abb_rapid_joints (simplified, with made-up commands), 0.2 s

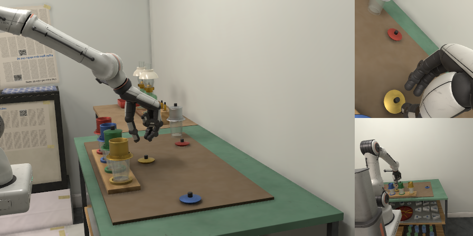R joints 3 -2 122 16 31 -44, 589 34 891, -2 -1 -100, 96 27 -2, 24, tips 21 43 177, 34 89 178, 9 89 178, -14 57 94, -31 56 84. Torso joints 379. Base. Camera 307 -1441 1270, 26 94 -21, 96 -28 -3
MoveAbsJ [2.8,-2.0,122.4,16.0,31.0,-44.5], v10, fine, tool0;
g_MoveTo 24.4;
Set_thumb [21.3,43.3,176.7];
Set_index [34.2,89.2,178.1];
Set_middle [8.6,88.8,178.0];
Set_ring [-14.2,56.9,93.9];
Set_little [-30.6,55.9,83.6];
Set_torso [379.2];
Set_base [0.0,0.0,0.0];

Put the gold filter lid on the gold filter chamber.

MoveAbsJ [1.9,1.3,124.5,22.8,23.8,-46.4], v200, fine, tool0;
Set_thumb [21.2,43.4,176.7];
Set_ring [-14.2,57.0,93.2];
Set_little [-30.3,55.9,84.0];
Set_base [0.0,-0.1,0.0];
